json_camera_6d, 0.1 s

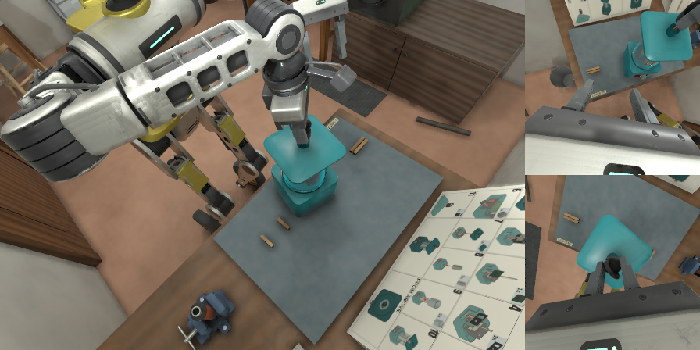R 75 -85 525, 29 47 83, -15 88 -45, 28. L 141 -261 619, 27 86 44, -95 31 -1, 65. Base. Camera 707, -14 -47 -87
{"right": {"position": [0.075, -0.085, 0.525], "rotation": [0.945, -0.003, -0.327, -0.152, 0.881, -0.448], "gripper": 0.028}, "left": {"position": [0.141, -0.261, 0.619], "rotation": [0.145, 0.411, -0.900, -0.951, 0.309, -0.012], "gripper": 0.065}, "base": [0.000, 0.000, 0.000]}

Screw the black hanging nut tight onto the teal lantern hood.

{"right": {"position": [0.076, -0.084, 0.529], "rotation": [0.945, -0.003, -0.327, -0.152, 0.881, -0.447], "gripper": 0.018}, "left": {"position": [0.141, -0.261, 0.619], "rotation": [0.145, 0.412, -0.900, -0.951, 0.309, -0.012], "gripper": 0.065}, "base": [0.000, 0.000, 0.000]}
